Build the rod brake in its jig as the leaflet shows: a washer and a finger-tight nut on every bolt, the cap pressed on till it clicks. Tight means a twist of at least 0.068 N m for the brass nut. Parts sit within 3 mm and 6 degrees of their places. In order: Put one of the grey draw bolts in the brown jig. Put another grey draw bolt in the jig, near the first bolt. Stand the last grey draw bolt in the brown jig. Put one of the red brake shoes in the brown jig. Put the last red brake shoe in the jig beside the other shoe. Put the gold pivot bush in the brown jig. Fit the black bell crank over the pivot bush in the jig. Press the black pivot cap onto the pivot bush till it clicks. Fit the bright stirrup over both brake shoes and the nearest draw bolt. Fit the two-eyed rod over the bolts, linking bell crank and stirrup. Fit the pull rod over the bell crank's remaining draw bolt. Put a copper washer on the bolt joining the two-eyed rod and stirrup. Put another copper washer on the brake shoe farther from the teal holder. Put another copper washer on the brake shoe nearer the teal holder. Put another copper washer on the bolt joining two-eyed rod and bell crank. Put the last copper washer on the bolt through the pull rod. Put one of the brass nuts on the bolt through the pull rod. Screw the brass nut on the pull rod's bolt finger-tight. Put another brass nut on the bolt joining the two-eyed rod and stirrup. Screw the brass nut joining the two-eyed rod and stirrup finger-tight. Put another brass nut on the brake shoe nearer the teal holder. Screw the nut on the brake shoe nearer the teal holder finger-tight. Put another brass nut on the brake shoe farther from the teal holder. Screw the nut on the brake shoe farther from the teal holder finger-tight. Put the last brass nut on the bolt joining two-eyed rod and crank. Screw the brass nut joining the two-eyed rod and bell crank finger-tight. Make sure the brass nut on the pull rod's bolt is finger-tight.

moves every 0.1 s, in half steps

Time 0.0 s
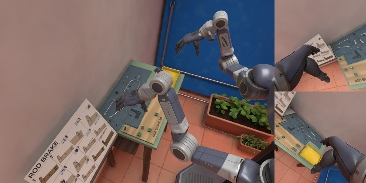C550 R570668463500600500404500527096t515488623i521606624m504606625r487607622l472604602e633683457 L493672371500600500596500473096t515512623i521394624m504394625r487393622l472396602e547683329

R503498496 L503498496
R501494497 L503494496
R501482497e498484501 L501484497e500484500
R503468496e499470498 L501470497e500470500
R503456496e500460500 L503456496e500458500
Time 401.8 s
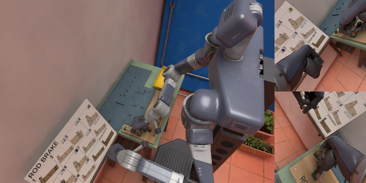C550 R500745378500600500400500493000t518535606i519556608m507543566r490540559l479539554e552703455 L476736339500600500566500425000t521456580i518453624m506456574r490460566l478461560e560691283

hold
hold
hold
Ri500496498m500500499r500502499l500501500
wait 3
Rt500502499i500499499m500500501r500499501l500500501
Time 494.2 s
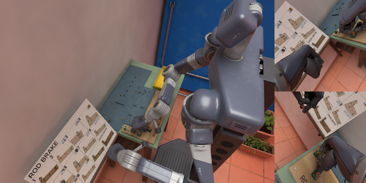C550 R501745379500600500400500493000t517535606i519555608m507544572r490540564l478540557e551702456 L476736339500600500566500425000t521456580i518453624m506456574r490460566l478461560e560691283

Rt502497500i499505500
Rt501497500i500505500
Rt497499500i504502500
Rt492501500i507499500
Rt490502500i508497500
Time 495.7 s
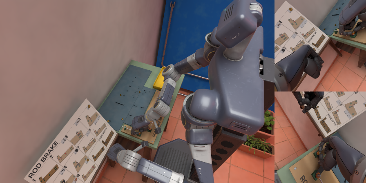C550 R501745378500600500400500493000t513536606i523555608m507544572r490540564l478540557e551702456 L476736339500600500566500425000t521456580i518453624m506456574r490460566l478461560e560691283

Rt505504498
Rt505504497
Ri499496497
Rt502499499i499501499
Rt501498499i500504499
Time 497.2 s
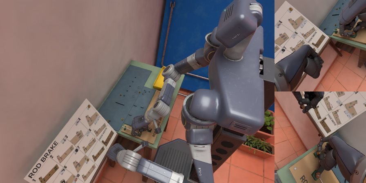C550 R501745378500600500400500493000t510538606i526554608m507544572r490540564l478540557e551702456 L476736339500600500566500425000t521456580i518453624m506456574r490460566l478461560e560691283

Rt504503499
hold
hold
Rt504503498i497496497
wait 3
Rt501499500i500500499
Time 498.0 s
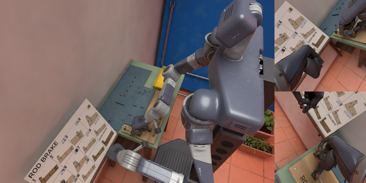C550 R500745378500600500400500493000t511537606i524554608m507544572r490540564l478540557e551702456 L476736339500600500566500425000t521456580i518453624m506456574r490460566l478461560e560691283

Rt500498500i502502500
Rt499497500i503504500
hold
Rt498499500i502501500
Rt497500500
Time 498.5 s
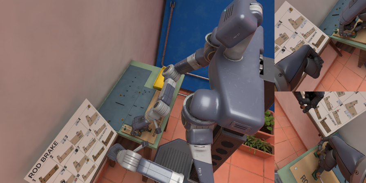C550 R501745378500600500400500492001t510535606i527558608m507544572r490540564l478540557e551703456 L476736339500600500566500425000t521456580i518453624m506456574r490460566l478461560e560691283

Ri501499500
Rt499501500i500498500
Rt502503500i498496499
Rt504505499i496494498
Rt505506499i495493498
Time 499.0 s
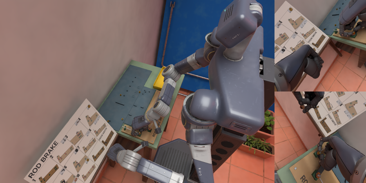C550 R501745378500600500400500493000t510538606i526554607m507544572r490540564l478540557e551702456 L476736339500600500566500425000t521456580i518453624m506456574r490460566l478461560e560691283

Rt505504499i497495498
hold
hold
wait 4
Rt504503498
hold
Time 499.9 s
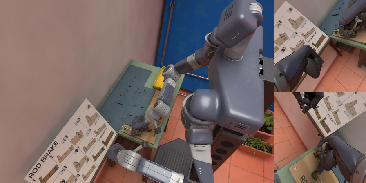C550 R500745378500600500400500493000t511538606i526554608m507544572r490540564l478540557e551702456 L476736339500600500566500425000t521456580i518453624m506456574r490460566l478461560e560691283

Rt500498500i500501500
Rt498497500i502503500
hold
R503498501t498498500
Rt498499500
Rt498500500
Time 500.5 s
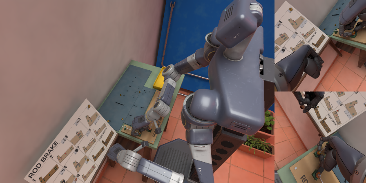C550 R501745378500600500400500492001t508535606i528557608m507544572r490540564l478540557e551702456 L476736339500600500566500425000t521456580i518453624m506456574r490460566l478461560e560691283

Rt499501500
Rt501502500i499498499
Rt504504499i498495498
Rt506506499i496493498
hold
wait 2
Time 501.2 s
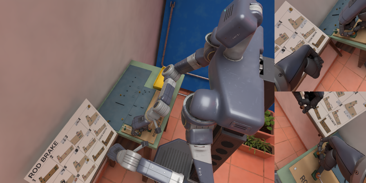C550 R501745378500600500400500493000t511538606i526554608m507544572r490540564l478540557e551702456 L476736339500600500566500425000t521456580i518453624m506456574r490460566l478461560e560691283

hold
Rt504503498
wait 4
Rt503504498
Rt500501499i499499498
Rt498498499i502502499
Rt498497500i503503500
Rt500497500i500504500
Rt504497500i496505500
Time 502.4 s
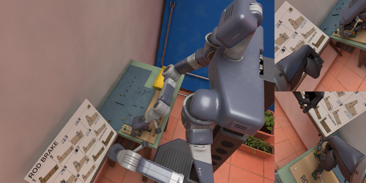C550 R501745378500600500400500492001t509535606i527557608m507544572r490540564l478540557e551702456 L476736339500600500566500425000t521456580i518453624m506456574r490460566l478461560e560691283

Rt507497500i493504500
Rt507498500i493503500
Rt499500500i500500501
Rt502499501i498502500m500499502r500500501l500499501
Ri498502500r500500502l501499502
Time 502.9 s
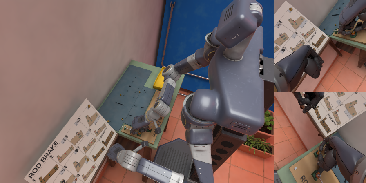C550 R501745378500600500400500493005t515533606i521561608m507544573r490540565l478540558e551702456 L476736339500600500566500425000t521456580i518453624m506456574r490460566l478461560e560691283

Rt503497501i497503500
Ri498502500
hold
hold
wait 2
R502498499500490500500
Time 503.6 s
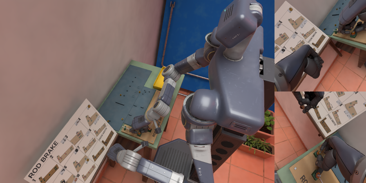C550 R501745378500600500400500492008t517530607i518564608m507543574r490540566l479539559e551702456 L476736339500600500566500425000t521456580i518453624m506456574r490460566l478461560e560691283

R502500499500480500500
R501500502501468502500
R501500502500456500500e497482538
R502498499500448500500
R502498499498446501500
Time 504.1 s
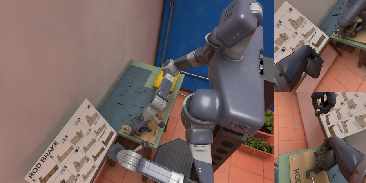C550 R500745378500600501411500455008t517530607i518564608m507543574r490540566l479539559e551699463 L476736339500600500566500425000t521456580i518453624m506456574r490460566l478461560e560691283

R502500499498446501500e482464538
R500500500500446500500
R500500500500444500500
R501500502499446498500
R503498501499448498500
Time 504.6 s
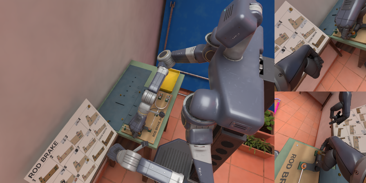C550 R500746378500600501445501416008t517530607i518564608m507543574r490540566l479539559e544687472 L476736339500600500566500425000t521456580i518453624m506456574r490460566l478461560e560691283

R502498499498452501500
R502500499498460501500
R502500499500468500500e482478494
R502498499500478500500
R503498501500486500500t500504500i500496500
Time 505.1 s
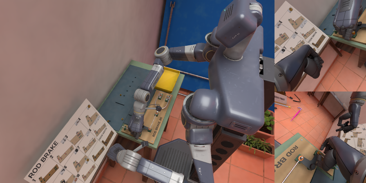C550 R500746377500600500472500404008t517530607i518564608m507543574r490540566l479539559e539680471 L476736339500600500566500425000t521456580i518453624m506456574r490460566l478461560e560691283

R503498501500492500500t500505500i500495500
hold
Ri501495500
Rt500497500i501495500
Ri500495500
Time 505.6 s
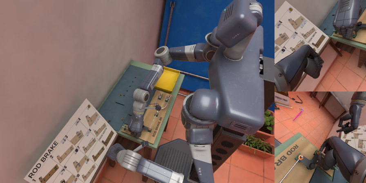C550 R500746377500600500475500403001t517534607i519557608m507543574r490540566l479539559e538680471 L476736339500600500566500425000t521456580i518453624m506456574r490460566l478461560e560691283

Rt500499499i500499499
Rt500503498i500498498m500500499r500500499l500500499
Rt501506498i501497497m500500497r500500497l500500497
hold
Ri501496498m500500497r500500497
Ri501495498m500500497r500500497l501501498
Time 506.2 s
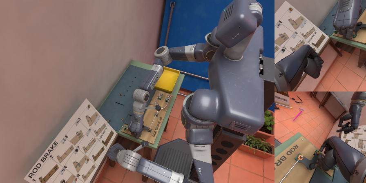C550 R500746377500600500475500403000t518535606i519556607m507543571r490540563l479539557e538680471 L476736339500600500566500425000t521456580i518453624m506456574r490460566l478461560e560691283

Rm500500497l501501498
Rm500500497r500500497l501501498
Rm500500497r500500497l500500498
R503500501500502500500t500505498i501494497m500500497l500500498
R503500503500518500500t501511495i502489494m500501498r500501498
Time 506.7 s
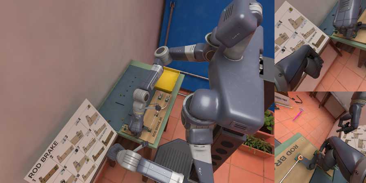C550 R500746377500600500475500403000t518535606i519555608m507543566r490540559l479540553e538680471 L476736339500600500566500425000t521456580i518453624m506456574r490460566l478461560e560691283

R503500503500536500500t502515492i503485491m500501498l500501499
R503500503500542500500i503485490r499501499l500501499
R503500503500542500500t502516491i503484489m500501498r499501498
R503502503500544500500l500501499
R503502503500544500500i503484489r500501499
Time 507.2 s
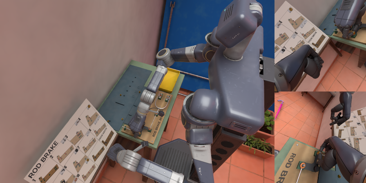C550 R500746377500600500444500417000t517535606i519555608m507545563r490542557l479541552e543686472 L476736339500600500566500425000t521456580i518453624m506456574r490460566l478461560e560691283

R505500502500544500500r500501499
R505500502501544502500e520536481
R505502502501542502500
R505502502500542500500
R504502500500544500500
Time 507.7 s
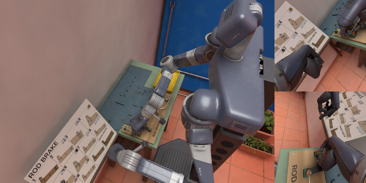C550 R500746378499600499414499450000t517535606i519555608m507545563r490542556l478542551e549696467 L476736339500600500566500425000t521456580i518453624m506456574r490460566l478461560e560691283

R504502500502544499500
R504502500502542499500e502518464
R504502500500542500500
R504502500500544500500
R504502500500544500500e493510459
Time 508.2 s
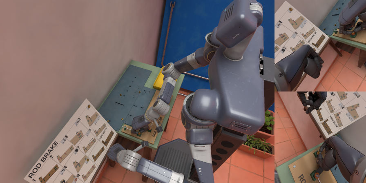C550 R500746378499600500401499489000t517535606i519555608m507545563r490542556l478542551e551702457 L476736339500600500566500425000t521456580i518453624m506456574r490460566l478461560e560691283

R504500500502542499500
R504500500501540497500
R504502500499526498500
hold
hold
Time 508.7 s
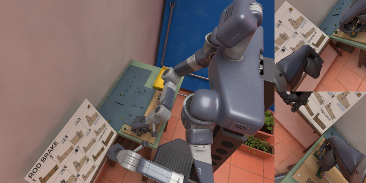C550 R501746378499600499401500517000t516535606i519556608m507545563r490542556l478542551e550703450 L476736339500600500566500425000t521456580i518453624m506456574r490460566l478461560e560691283

Rt503512494i502487492
Rt501504498i500495497
Rt500499500i500501500
Rt500498500i500502500
Rt500496500i500504500
Rt500495500i500505500
Rt501495501i499508500m500499505r500500503l501498502
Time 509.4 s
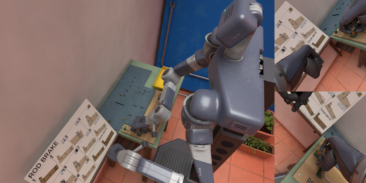C550 R501746378500600500401500516006t516531606i519559608m507545563r490542556l478542551e550703450 L476736339500600500566500425000t521456580i518453624m506456574r490460566l478461560e560691283

Rt501499501m500499506r500499504l500499503
Ri499503500m500500506r500498507l501498505
Rt501501500i499500500m500500506r500500504l500499503
Ri500499500m500499505r500500504
Rr500500502l500500502
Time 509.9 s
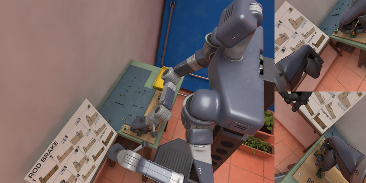C550 R501746378500600500401500516009t517530607i518564608m507544572r490541563l478540556e550703450 L476736339500600500566500425000t521456580i518453624m506456574r490460566l478461560e560691283

Rm499500502r500500502
Rr500500502
Rl500500502
R502498499501498502500r500499501
R502498499500490500500
R503498501500480500500l501499501
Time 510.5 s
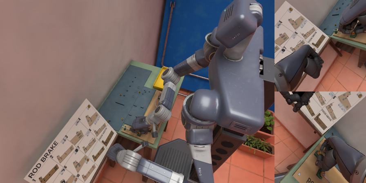C550 R501746378500600500401500513009t517530607i518564608m506544574r490540566l478540559e550703450 L476736339500600500566500425000t521456580i518453624m506456574r490460566l478461560e560691283

R501498502500466500500
R500500500500454500500e500488541
R500500500500448500500
R501498502500446500500
R503498501500444500500e494474546
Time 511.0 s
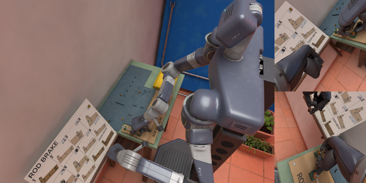C550 R500746378500600501403500476009t517530607i518564608m506544574r490540566l479539560e550700461 L476736339500600500566500425000t521456580i518453624m506456574r490460566l478461560e560691283

R502498499500444500500
R500498500499444498500
R500498500499444498500e476454534
R500498500498446501500
R500498500498450501500
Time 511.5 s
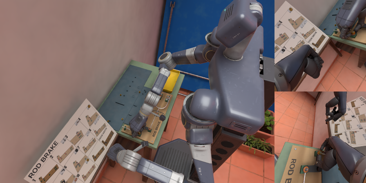C550 R500746378500600501433500426009t517530607i518564608m506544574r490540566l479539560e545689471 L476736339500600500566500425000t521456580i518453624m506456574r490460566l478461560e560691283

R501498502499458498500
R502498499500466500500e476464506
R502498499500476500500
R503498501500486500500t500504500i500496500
R503498501498494501500t500505500i500495500
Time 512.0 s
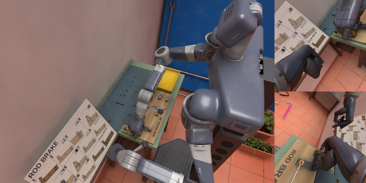C550 R500746377500600501456501410008t517531607i518564608m506544574r490540566l479539560e540681472 L476736339500600500566500425000t521456580i518453624m506456574r490460566l478461560e560691283

Ri500495500
Ri500494500
Rt500497500i501494500
Ri501494499
Rt500499499i500499499
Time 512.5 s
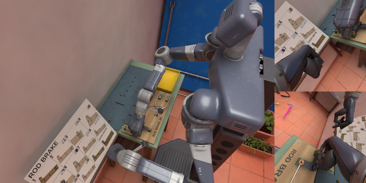C550 R500746377499600500457500410003t517532607i519556609m506544574r490540566l479539560e540681472 L476736339500600500566500425000t521456580i518453624m506456574r490460566l478461560e560691283

R503500501t500503499i500498498r500500499l500501499
Rt501505498i501496497m501500497r500500497l500500497
Rl501500497
Rt501504498i501495498m500500497r500500497l501500497
Rm500500497r500500497l501501497
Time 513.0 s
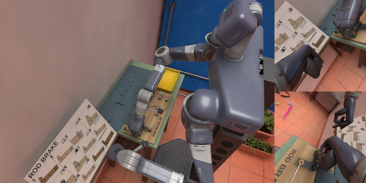C550 R500746377499600500457500410000t518534606i519555608m507544571r490540563l479539557e540681472 L476736339500600500566500425000t521456580i518453624m506456574r490460566l478461560e560691283

Rm500500497
Rm500500497r500500497l500500498
Rm500500497r500500497l500500498
R503500501500502500500t500505498i501493497m500500497l500500498
R503500503500516500500t501510495i502489493r500501498l500501499
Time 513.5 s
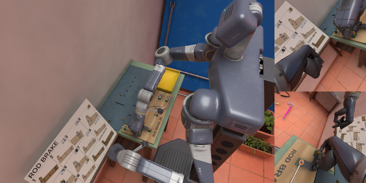C550 R500746377500600500456500410000t518535606i519555608m507544566r490540559l479540553e540681472 L476736339500600500566500425000t521456580i518453624m506456574r490460566l478461560e560691283

R503500503500530500500t501515492i503485490m500501498l500501499
R503500503500538500500t502515492m500501498l500501499
R505500502500540500500t502516492i503484489r499501499
R503500503500540500500l500501499e516530487
R503500503500540500500m500500499r500501499
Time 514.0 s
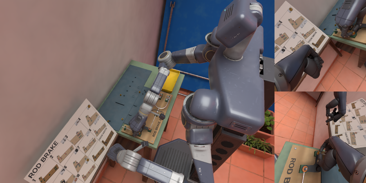C550 R500746378500600500429500430000t516535606i519555608m507545564r490541557l478541552e545689471 L476736339500600500566500425000t521456580i518453624m506456574r490460566l478461560e560691283

R503500503503540501500r500501499
R503500503503540501500
R503502503500540500500
R503502503500540500500
R504502500501540502500
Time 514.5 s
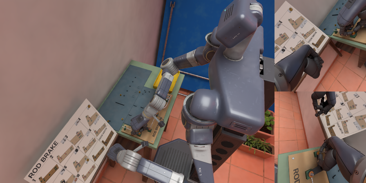C550 R500745378500600500408500462000t515535606i519555608m507545563r490542556l478542551e549698464 L476735339500600500566500425000t521456580i518453624m506456574r490460566l478461560e560691283

R504502500501536502500e500514470
R504502500500522500500
hold
Rt506516491r500501499
hold
Rt505512493i503488492
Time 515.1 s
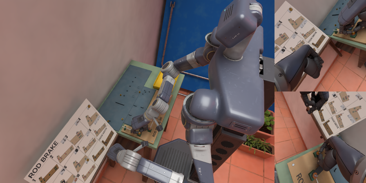C550 R500745379500600500402500479000t514535606i519554608m507545563r490543556l478542551e550700460 L476736339500600500566500425000t521456580i518453624m506456574r490460566l478461560e560691283

Rt502504498i501496498
Rt500499500i500501500r500499501
Rt500498500i500502500
Rt500496501i500504500
Rt499495501i499504500
Rt501494501i499508500m500499505r500499502l501498502
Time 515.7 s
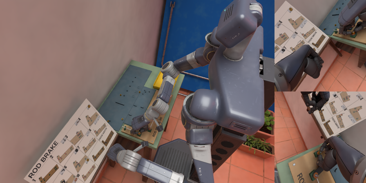C550 R500746378500600500402500478005t514531607i519558608m507545563r490542557l478542551e550700460 L476736339500600500566500425000t521456580i518453624m506456574r490460566l478461560e560691283

Rt502499500m500498507r500499506l501497503
Ri500504500m500499509l500498505
Rt502502499
Rm500501504r500500502l500500503
Rr500500502
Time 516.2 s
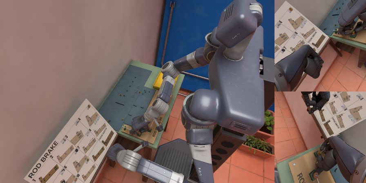C550 R500746378500600500402500478008t517530607i518564608m507543572r490541563l478539556e550700460 L476736339500600500566500425000t521456580i518453624m506456574r490460566l478461560e560691283

Ri500499500m500500502r500500502l501500502
Rr500500502
Rl500500502
Rr500499501
Rl500500501
R503496501
R503488501
R503480501
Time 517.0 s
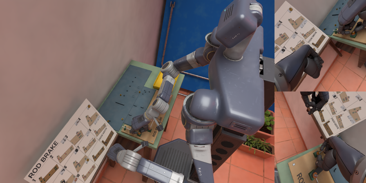C550 R500744378500600500402500478008t517531606i518563608m507543574r490540566l479539559e549699460 L476736339500600500566500425000t521456580i518453624m506456574r490460566l478461560e560691283

R502476499
R502476499
R503484501
hold
R503498501
hold
R502500504500502500500t500498500i499502499
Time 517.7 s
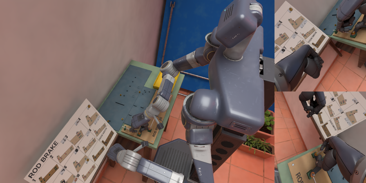C550 R500740378500600500402500478008t517531606i518563608m507543574r490540566l479539559e548698460 L476736339500600500566500425000t521456580i518453624m506456574r490460566l478461560e560691283

R489500515500506500500
R473498529501514502500
R454498550499524503500e501494513
R437500571499534503500e501492517
R428500581499538503500e499494513
